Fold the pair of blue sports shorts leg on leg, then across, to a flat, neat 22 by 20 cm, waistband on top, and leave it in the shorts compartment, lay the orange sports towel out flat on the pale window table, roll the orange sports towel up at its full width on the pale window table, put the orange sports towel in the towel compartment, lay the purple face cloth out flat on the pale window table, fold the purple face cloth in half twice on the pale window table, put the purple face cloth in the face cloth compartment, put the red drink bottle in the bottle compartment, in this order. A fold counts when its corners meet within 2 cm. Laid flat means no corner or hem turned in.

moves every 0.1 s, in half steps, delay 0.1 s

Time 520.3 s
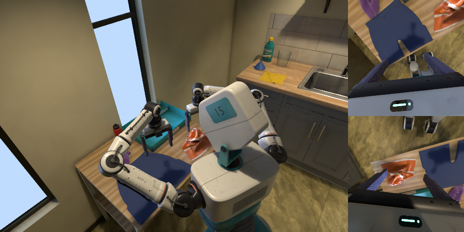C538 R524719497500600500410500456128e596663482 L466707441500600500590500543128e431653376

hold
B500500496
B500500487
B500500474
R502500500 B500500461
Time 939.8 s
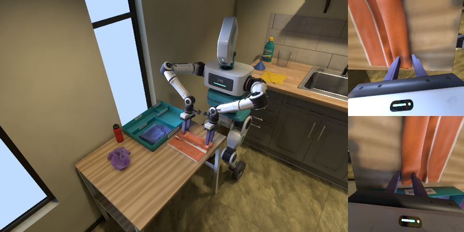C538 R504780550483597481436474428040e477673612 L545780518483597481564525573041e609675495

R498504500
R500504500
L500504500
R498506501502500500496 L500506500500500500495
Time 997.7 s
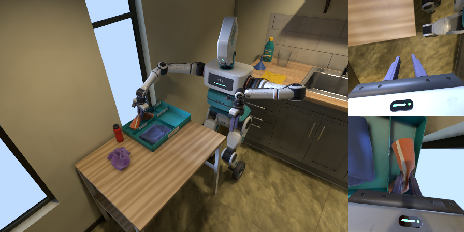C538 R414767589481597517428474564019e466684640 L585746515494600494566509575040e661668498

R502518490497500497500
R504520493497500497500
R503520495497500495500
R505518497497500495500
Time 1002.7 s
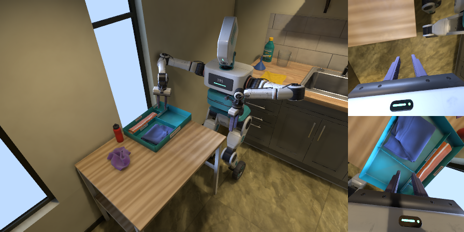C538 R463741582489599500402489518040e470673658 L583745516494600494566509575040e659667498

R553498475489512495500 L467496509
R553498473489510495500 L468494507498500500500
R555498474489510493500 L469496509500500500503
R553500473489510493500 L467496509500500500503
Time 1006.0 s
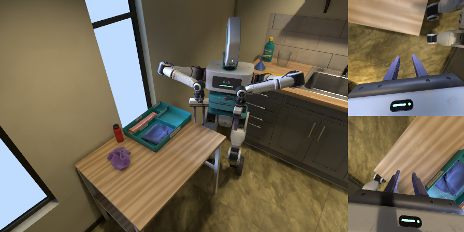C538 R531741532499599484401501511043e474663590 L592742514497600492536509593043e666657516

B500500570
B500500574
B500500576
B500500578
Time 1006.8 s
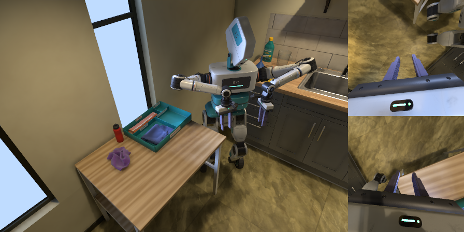C538 R573741512506599485405501468043e499663537 L635742522501600491494509599043e703657558

B500500584
B500500584
B500500584
B500500583
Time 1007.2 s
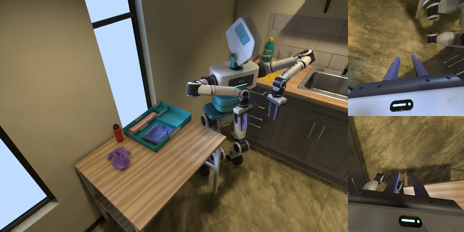C538 R603741510510599487419501442043e522663515 L660742537503600492464509593043e715657588

B500500582
B500500581
L498500500 B500500579
B500500577
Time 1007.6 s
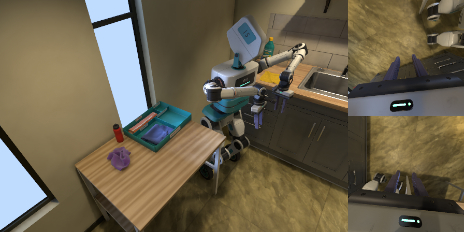C538 R630741515513599490436501423043e550663499 L678742555505600493442509581043e717657619

B500500575
B500500572
B500500569
B500500566
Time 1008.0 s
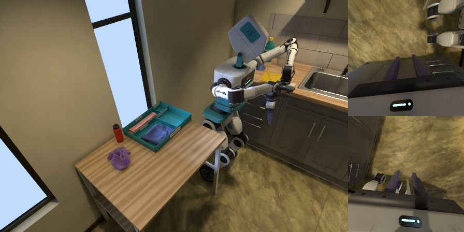C538 R652741526515599493456501410043e579663492 L690742576507600494424509565043e713657647

B500500563
B500500559
B500500555
B500500551
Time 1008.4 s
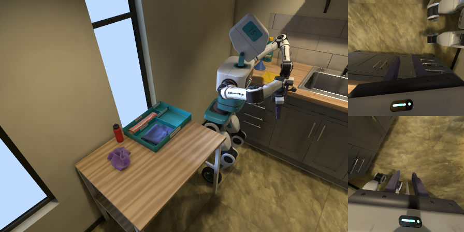C538 R669741538516599496474501403043e603663490 L695742595508600496413509549043e705657669

B500500546
B500500541
B500500537
B500500532
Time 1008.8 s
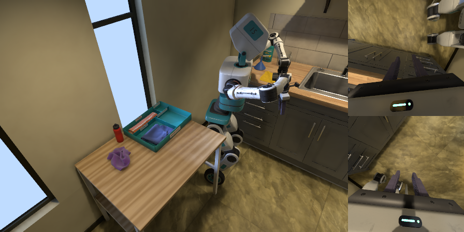C538 R679741549516599499488500401043e621663493 L697742609508600497407509536043e696657684

R500500498 B500500527
L500500498500502500500 B500500521
B500500516
R498500500 B500500511
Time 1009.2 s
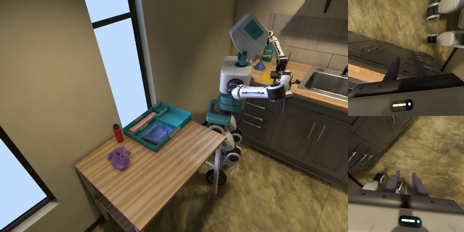C538 R685741557516599500497501400043e632663495 L697742618508600498404509528043e689657692

hold
B502500496
B509500484
L500500498 B518500468
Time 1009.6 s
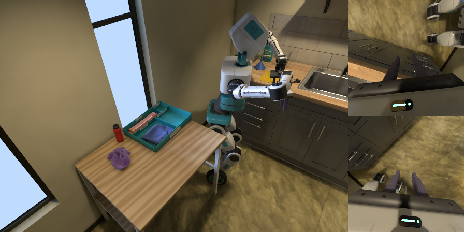C538 R685741558517599500498501400043e633663495 L698742619509600498404509527043e688657694

R503502497 B525499453
B531498443
R499500498 L499500496 B535498436
B536498432
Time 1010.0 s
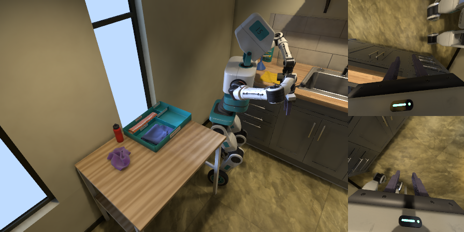C538 R687741543517599498485501401043e627663488 L707742603508600497409509539043e708657677

B535498433
R498500500 B533498439
B528498448
B521499459
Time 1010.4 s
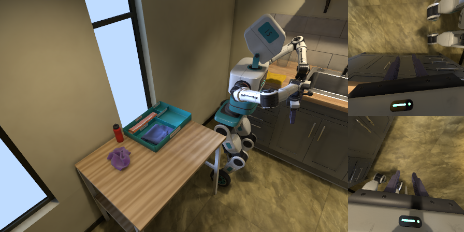C538 R685741520516599495465501406043e615663479 L717742574507600495418509557043e733657647

B513500474
R500498502 L499498504 B506500489
R501498502 B503500496
R501500502 B504500493
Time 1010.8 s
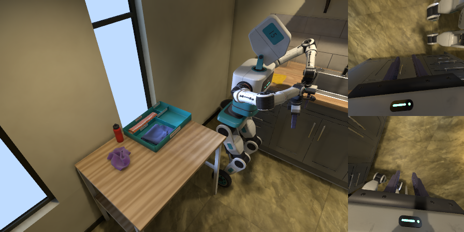C538 R683741511515599494457501410043e609663476 L719742562507600495424508564043e742657633

L500500500 B508500485
B513499477
B518499471
R499500498 B521500465
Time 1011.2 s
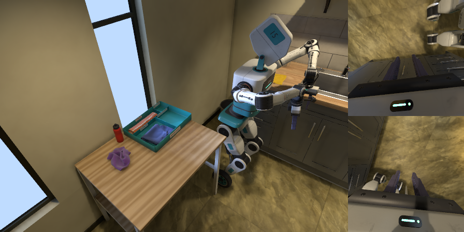C538 R681741507515599493454501411043e607663474 L720742556507600494427509567043e745657626

B524500459
L500500498 B527499454
B530498449
B533498444
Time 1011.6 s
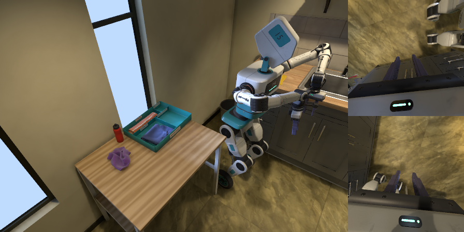C538 R677741493514599491443501418043e599663470 L722742538506600493435509576043e755657604

B536498439
B538498434
B540497431
B542497428
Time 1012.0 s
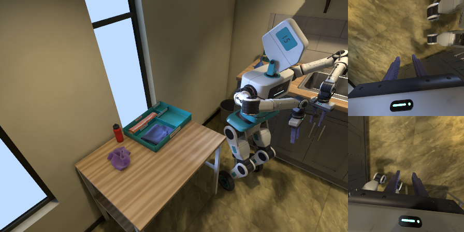C538 R667741474512599489429501430043e586663467 L719742509504600493451509587043e765657568

B544497425
B545497422
R498500500 B547497420
R498500500500502500500 L498500500 B548496419
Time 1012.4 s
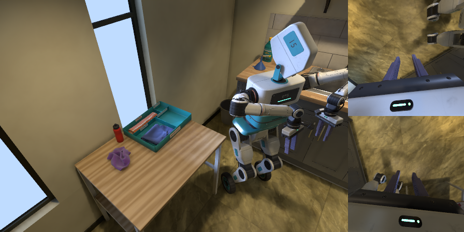C538 R651741454509599486414501448043e570663465 L709742476503600492472509596043e767657523

B548496418
B548496417
B548497417
B547497418
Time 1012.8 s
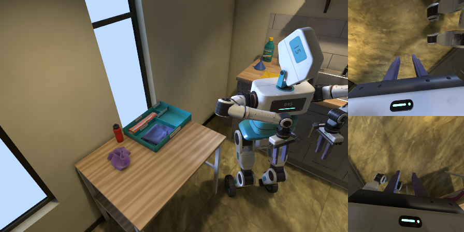C538 R627741436505599484404501473043e552663468 L689742443501600491497509600043e758657473

B547496420
B546496421
B545497423
B543497426
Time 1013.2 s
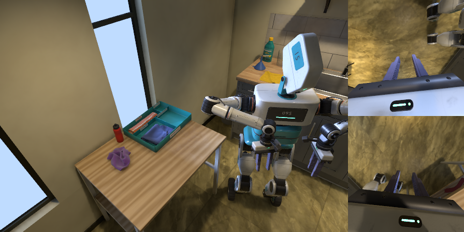C538 R600741426501599483400501498043e536663475 L662742416498600492522509597043e736657429

B541497429
B539498432
B537498436
B535498441
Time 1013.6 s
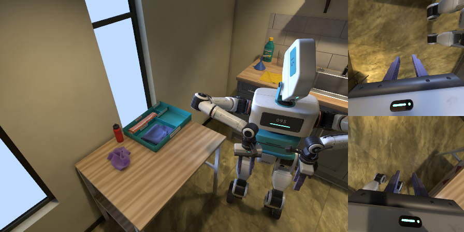C538 R575741422498599484402501520043e523663485 L634742399497600492543508590043e708657395

B532498446
B529499450
L502500500 B526499456
B522499462
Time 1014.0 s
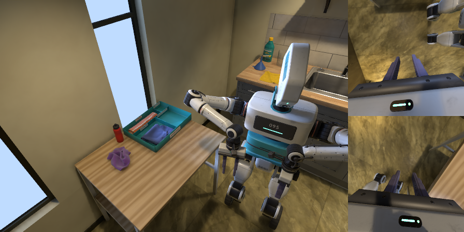C538 R556741423495599484407501536043e515663494 L609742391495600493558509581043e682657374

B519500468
R502500500 B515500473
B511500480
B508500487
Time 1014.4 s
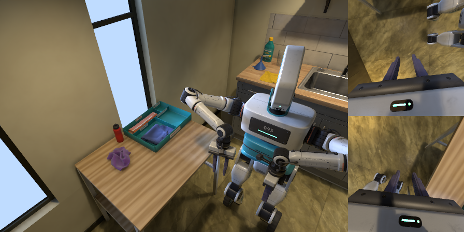C538 R544741426493599485411501546043e511663500 L594742388495600493566509574043e665657363

R502498500500498500500 L502498500 B504500493
R500500498
L502500500
hold
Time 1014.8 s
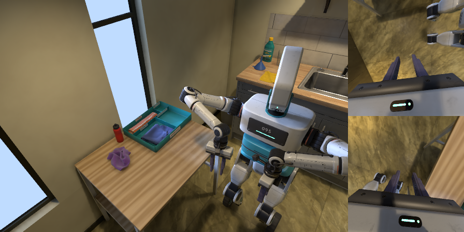C538 R542741426493599485412501547043e510663501 L591742387494600494568509573043e661657361

R500500500
hold
hold
hold
B504500500
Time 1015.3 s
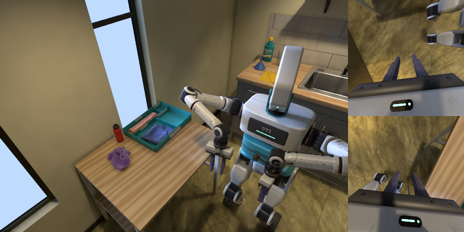C538 R542741426493599485412501547043e510663501 L591742387494600493568509573043e661657361

B512500499
B521500497
B530500496
B537500495
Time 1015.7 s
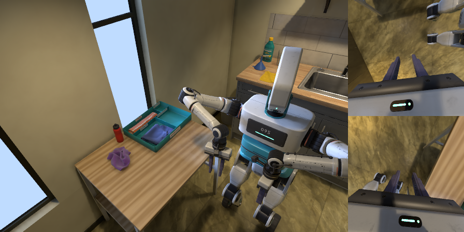C538 R538741423493599485412501548043e507663498 L587742384494600493568509572043e657657357

B544500495
B551500494
B556499493
B560499492
